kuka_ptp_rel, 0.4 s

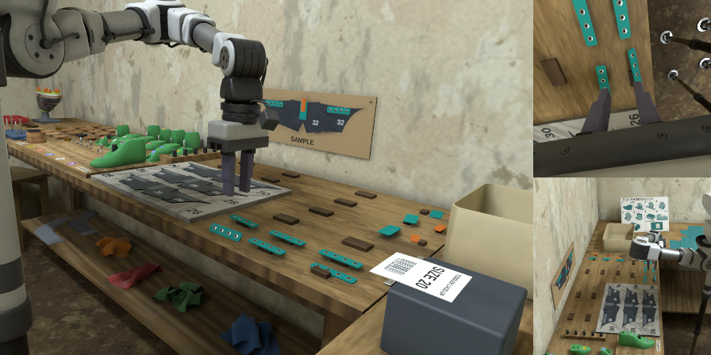R joints -12 105 98 132 83 75 -21, 456 -285 88, 0 1 -100, -99 12 0, 32. Torso joints 635. Base. Camera -92 -689 280, 82 51 -24, 54 -84 6

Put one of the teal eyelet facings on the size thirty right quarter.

PTP_REL {A1 14.47, A2 -2.88, A3 3.73, A4 -9.47, A5 1.99, A6 -0.21, A7 -3.82}
